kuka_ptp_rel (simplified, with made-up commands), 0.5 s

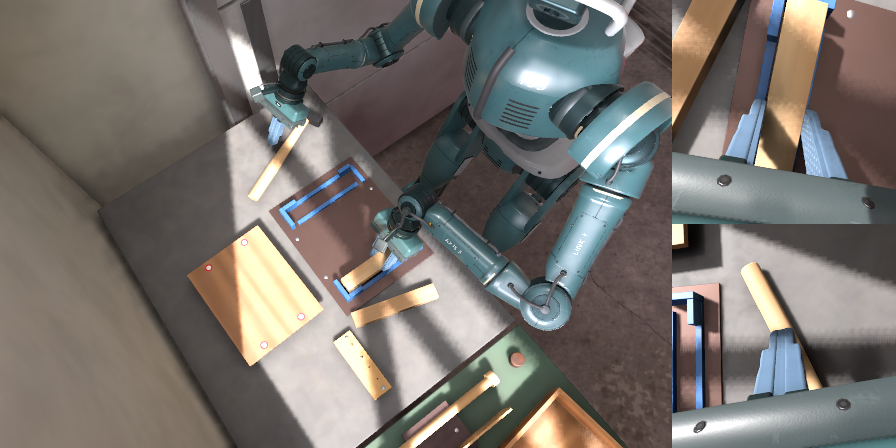R joints 4 27 8 120 32 -91 0, 458 -331 105, 54 7 -84, 14 -99 0, 0. L joints 52 25 -80 111 32 -91 -101, 425 51 49, 41 0 -91, -1 -100 0, 33. Torso joints 444. Base. Camera 695 342 1185, -19 -34 -92, -81 59 -5

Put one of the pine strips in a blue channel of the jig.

L: PTP_REL {A1 -1.14, A2 0.12, A3 -0.96, A4 -2.39, A5 -1.42, A6 2.83, A7 -0.51}
L: GRIP(0.0)
